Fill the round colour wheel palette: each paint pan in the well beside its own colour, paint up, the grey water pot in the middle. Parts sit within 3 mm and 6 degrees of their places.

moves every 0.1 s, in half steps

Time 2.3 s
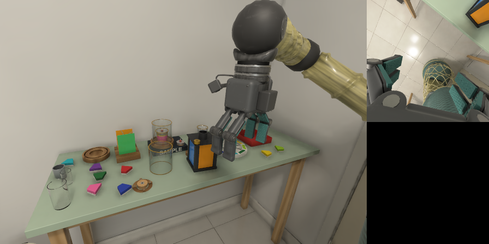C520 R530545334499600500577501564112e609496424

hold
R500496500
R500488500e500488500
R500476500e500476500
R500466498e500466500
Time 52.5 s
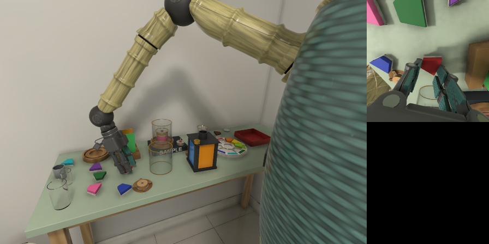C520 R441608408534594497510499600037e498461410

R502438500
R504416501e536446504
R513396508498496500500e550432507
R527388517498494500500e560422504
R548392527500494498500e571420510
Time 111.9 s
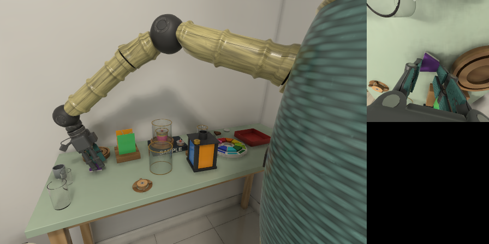C520 R408608413533594510472500596037e486483405

hold
R500500500500500500493
R500500500500500500504
hold
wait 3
R500484500
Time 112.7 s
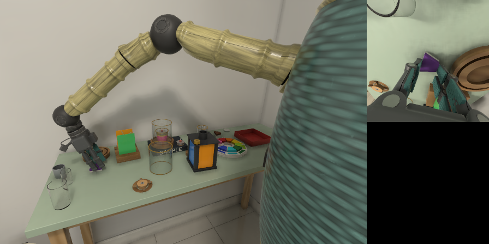C520 R408608413533594510472500596037e486483405

R500464500
R500438500
R502418500e519448505
R508398501500506500500e529434509
R517386505498514500500
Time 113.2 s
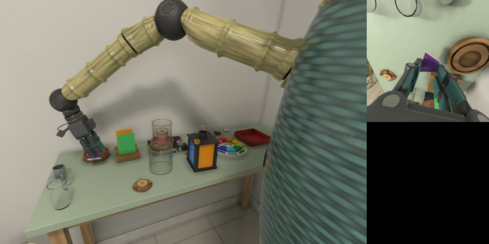C520 R409590413532594509474499596037e491471406

R534384512498520500500
R552390515500524498500
R571404523500526498500
R586420529498528498500e577418534
R602440534498530498500e584426541
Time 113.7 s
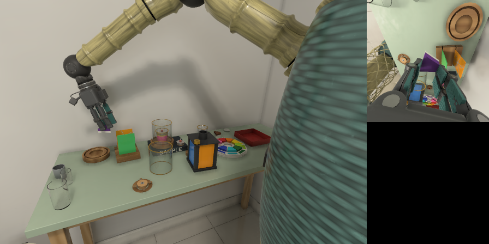C520 R425562418533594502496500600037e508446411

R611458538498532498500e588432540
R615474538498534498500e589440538
R617486539500536498500e587448536
R617496537500536498500
R619500539500536498500
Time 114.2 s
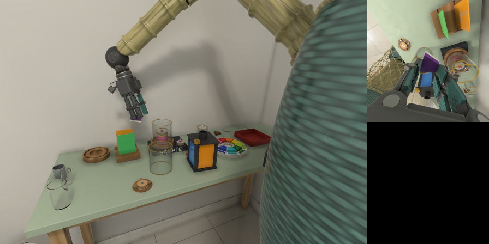C520 R456556428532594491528500596037e532429421

R619500539500536498500
R619500539498538500500
R619500539500538500500e596472531
R619500539500538498500
R619500537500538498500
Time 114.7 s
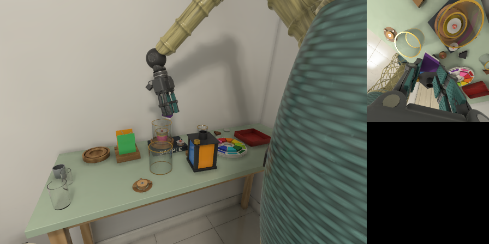C520 R485556438527594481557500582037e558420429

R617500537500536498500
R617500539500536498500
R617504539500536498500e595486513
R617514539500534498500
R615526538500532498500
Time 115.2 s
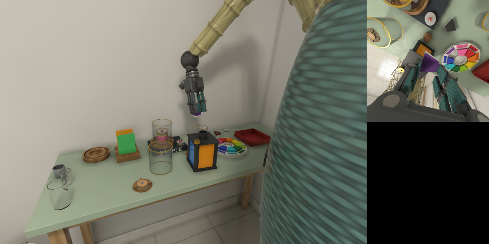C520 R521558450518594471583501555037e585415432

R608544535500532498500
R600560532500530498500
R586580529500528498500e532532538
R569596524502526498500e516544547
R548602516502522498500
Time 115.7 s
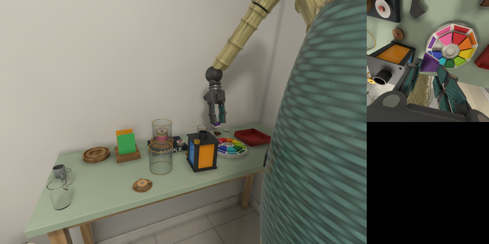C520 R544573458510594467595501532037e597423442

R531598509502518500500
R518584503502512500500
R508566501
R502548500
R500534500
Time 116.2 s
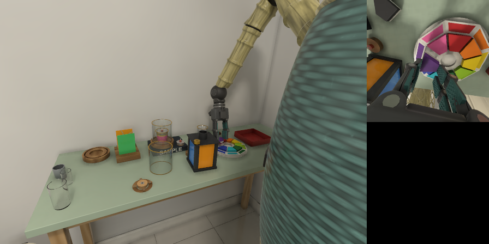C520 R551598460507594466598500521037e592435453

R500516498
hold
R500498498
hold
hold
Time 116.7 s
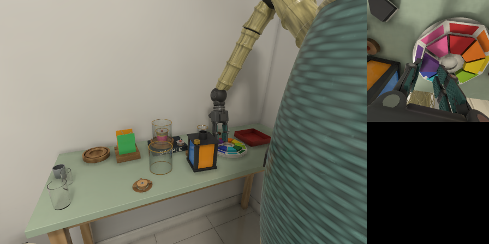C520 R551600460507594467598500521037e591437454

R498502498
R496504497
R498506498
R500510498e503510509
R500510498
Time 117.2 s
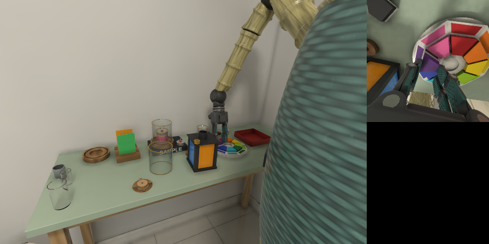C520 R551602460507594467598500521037e590438455

R500510500
R498510500
R498510498
R500510498
R500510498
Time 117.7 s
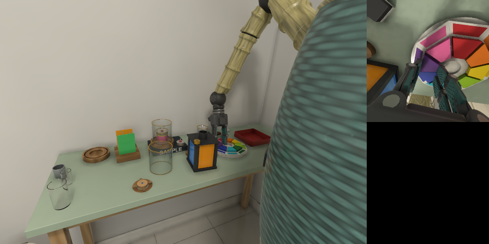C520 R551605460507594467598500521037e589441457

R500508500
hold
R500498500
hold
hold
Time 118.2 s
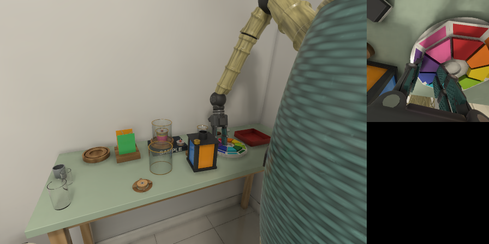C520 R551606460507594467598500521037e589441457

R498498498
hold
hold
R500500500500500500510
R500500500500500500509
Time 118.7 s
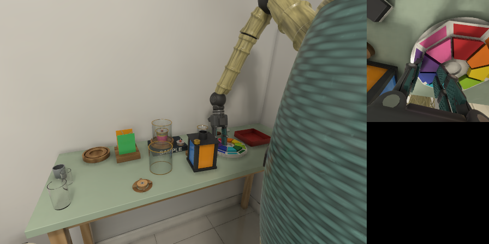C520 R551606460507594467598500521038e589441457

hold
hold
R500492498
R500476498
R500452498
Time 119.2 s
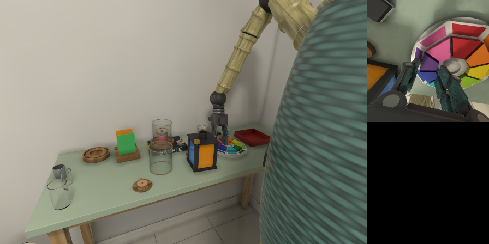C520 R551604460507594467598501521046e589439456

R500428498
R496406497500500500518
R490388496e539430440
R475384492e531432436
R450390483500496498500e509440439
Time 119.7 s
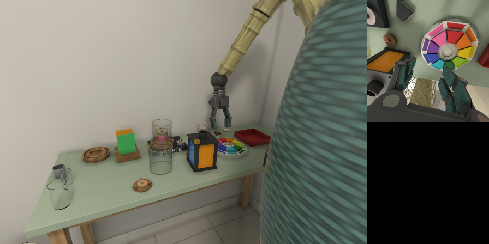C520 R549581459506594467598501521064e598422441

R424412472502494498500
R398442466502490500500
R385470462504488501500
R379490459504486501500
R375498458504486503500e413506489
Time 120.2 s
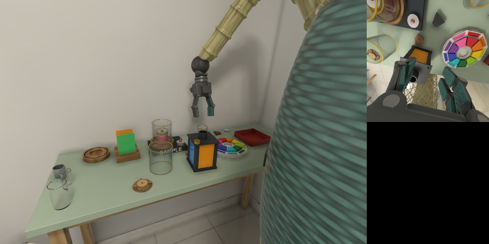C520 R521563450510595472595499530064e582414431

R377500458506486503500e415510489
R377500458505484505500
R378502456505484505500
R377502458505482505500
R375502458507482505500
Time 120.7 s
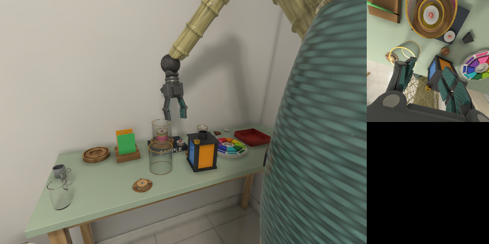C520 R488563438511597478590500545064e557417425

R375502458507482505500
R376502456507482505500e419526474
R376502456505482507500e423528474
R377502458505480507500e422530468
R377502458507480507500e423532466
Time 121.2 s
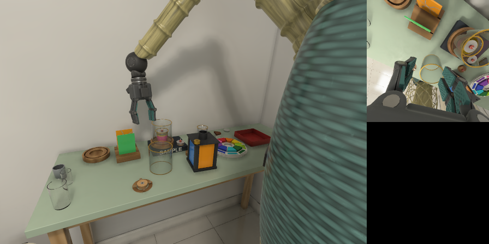C520 R454563427511598486580500560064e534424415

R375502458507482507500e425536467
R377502458505482507500
R377502458505482507500
R377502458505482507500
R376504456505482507500
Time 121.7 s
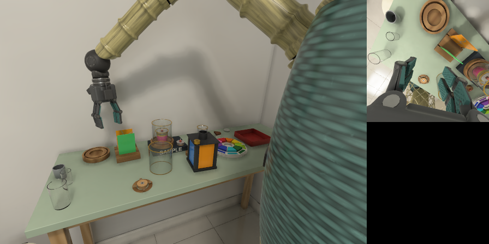C520 R421563415508599493569500573064e513435405

R375510458505484507500
R377516458505484507500
R381528461505484507500e430580470
R385544462505486509500
R398564466503488509500
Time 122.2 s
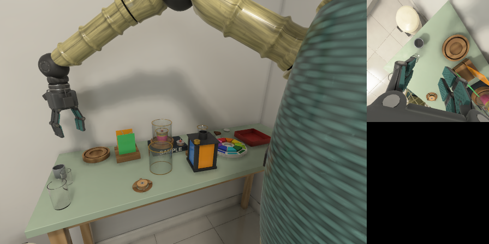C520 R391567405504600498558499581064e493456395

R420580472503488507500
R443584480503490505500
R468580488501494504500
R485566495
R494550499
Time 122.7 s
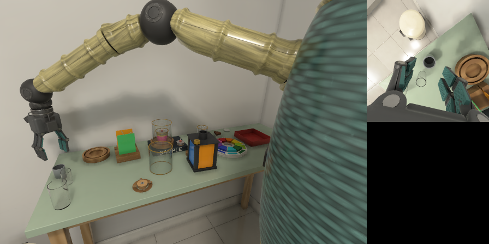C520 R374589399501600499551500586064e481479390

R498532500
hold
hold
hold
hold
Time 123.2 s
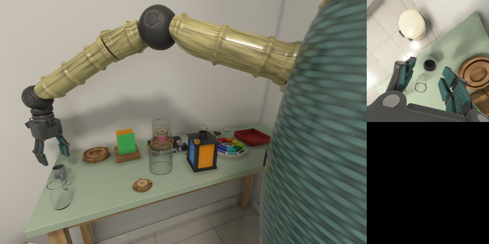C520 R374593399500600500551500586064e481481390

R500510502
R501518504
R501530506
R501538506
R502544502
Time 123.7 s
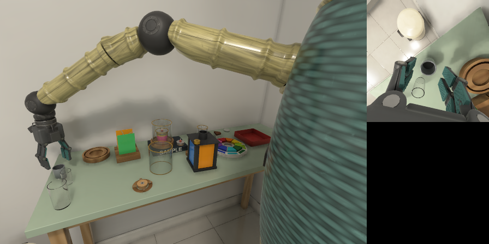C520 R374598400500600500551500586064e480485391

R500544500
R500532500
R500520500
R500508500
hold
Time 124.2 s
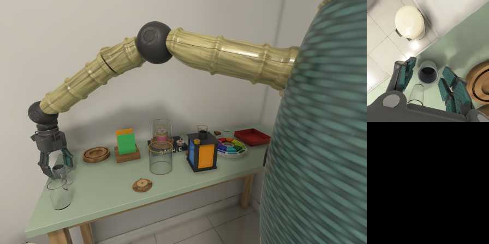C520 R374607401500600500551500586064e478491391

R500500500502500500471
hold
R500500500500500500500
hold
hold
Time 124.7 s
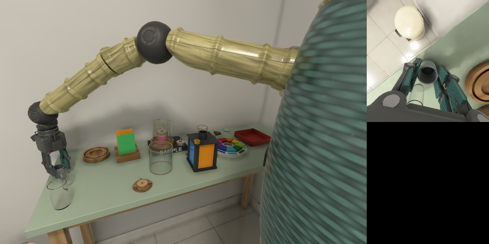C520 R374607401500600500551500586041e478491391

hold
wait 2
R500482500
R500462500e509476508
R502434500
R506414501
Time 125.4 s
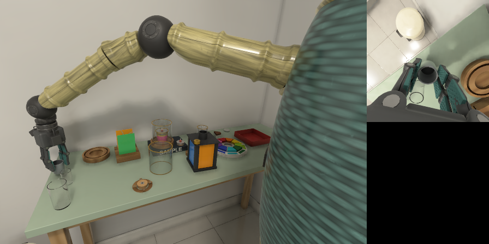C520 R374600401500600500551500586041e480485392

R517394505500504500500
R533386510500506500500
R553388520498508500500
R575400525498510498500
R594422531498510498500e572392529
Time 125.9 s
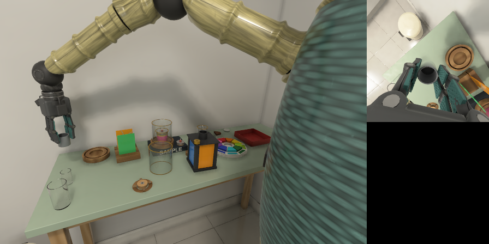C520 R386571405499600500556500583041e492457394

R608442535498510498500e578400532
R617464539498510498500e578410530
R621478541500512498500e578420528
R623490542500512498500
R625496542500512498500
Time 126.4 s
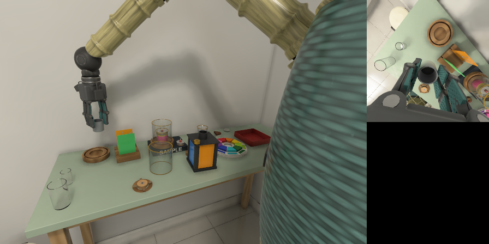C520 R417561415499600500564501576041e514432402

R625500542498512498500
R625500542498512498500
R625500542500514498500
R623500540500514498500e574458519
R623500540500514498500e575464521
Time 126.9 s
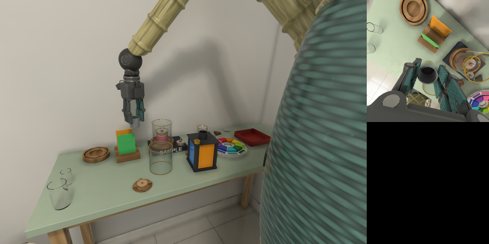C520 R451561427499600500573501568041e535419408

R623500542500514498500e574466517
R625500542500514498500
R623500542500512498500
R623500542500512498500
R623500540500514498500
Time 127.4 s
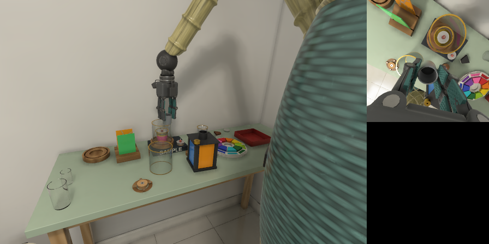C520 R485561438499600500581501558041e556410412

R623500540500514498500e577478511
R623498542500514498500e579482514
R623498542500512498500e578484510
R623500542500512498500e576486507
R623504542501512496500e572492506
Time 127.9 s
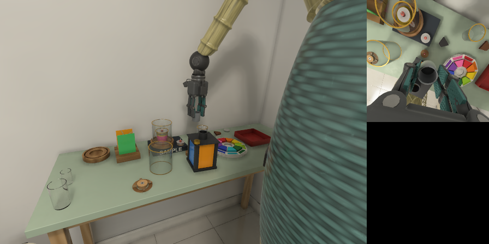C520 R519561450499600499588502548041e579405416

R623510542501512496500e570496508
R621524539500512498500
R617536539502510498500
R607556537502510498500
R594576533500510498500
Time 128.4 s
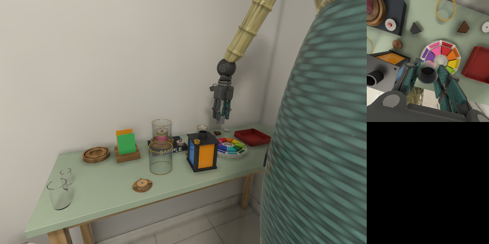C520 R551570460499600500592501538041e596407422

R571592525501508496500
R549598519503506496500
R529588511502504498500
R515572505
R508554501500502500500
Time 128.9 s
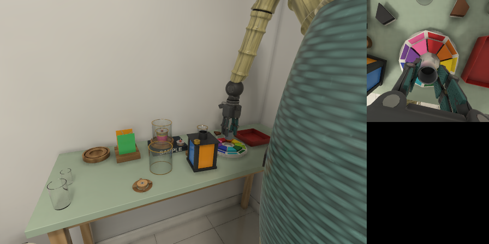C520 R563594464500600500594500534041e586421439

R502538500
R500518500
hold
hold
hold
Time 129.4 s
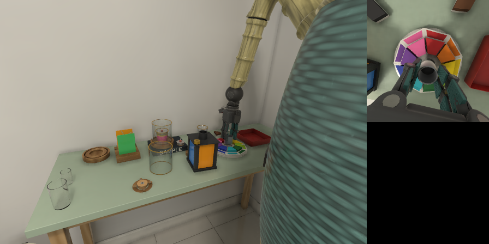C520 R563599465500600500594500533041e583425442

hold
R500502498
R500504498
R500508498
R500510500
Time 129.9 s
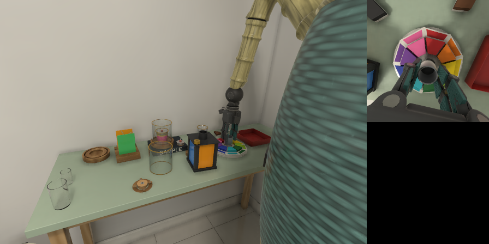C520 R564600464500600499594500533041e582425443

R500510500
R500508500
R500510498
R500510498
R500510500
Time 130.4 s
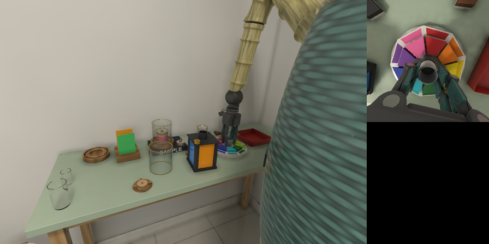C520 R564603465500600499594500533041e580428445

R500510500
R500510498
hold
R500498500
hold
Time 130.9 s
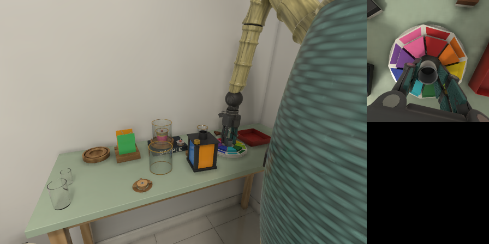C520 R564605465500600500594500533041e579429446

hold
hold
hold
hold
R498500498500500500510
hold
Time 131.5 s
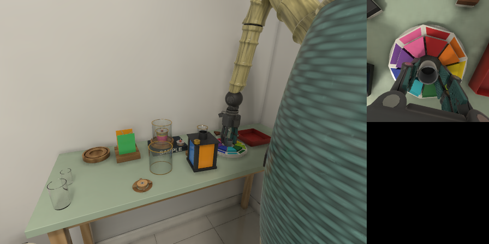C520 R564605465500600499594500533051e579429446

hold
hold
R500498500
R500488500
R500472500
R500450498
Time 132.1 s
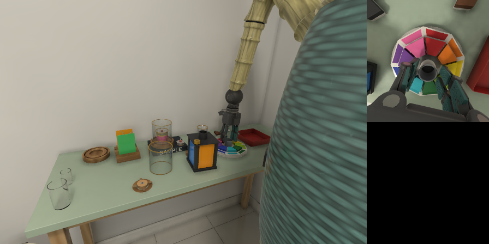C520 R564601465500600499594500533051e581427444

R500430498500500500540
R498416498500500498540
R494406499500500498540
R486406502500500500536
R475412502e550456444
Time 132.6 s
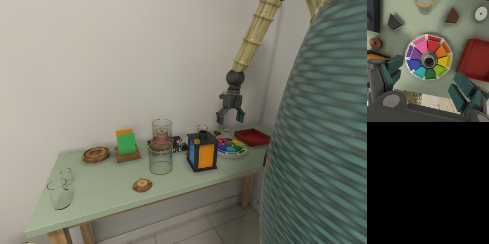C520 R562576465500600500594500533112e594411428

R465432504e527470460
R454456506e502484476
R454476506e488494490
R465490502e486500500
R482496501
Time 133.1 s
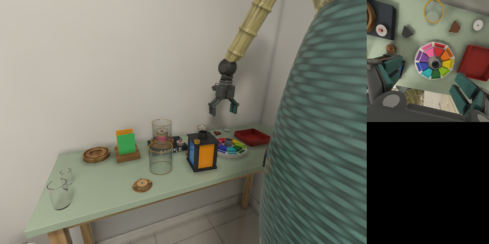C520 R552567466500600500594500533112e595407422

hold
hold
hold
hold
hold
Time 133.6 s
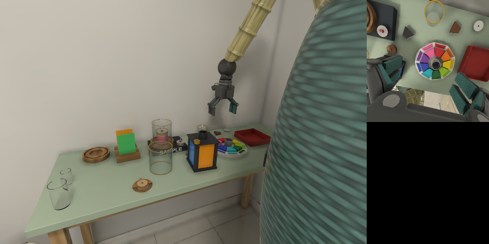C520 R551567466500600500594500533112e595407422

hold
hold
hold
hold
hold
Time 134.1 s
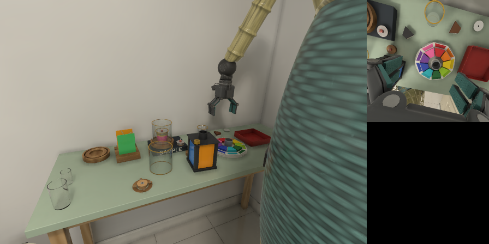C520 R551567466500600500594500533112e595407422

done
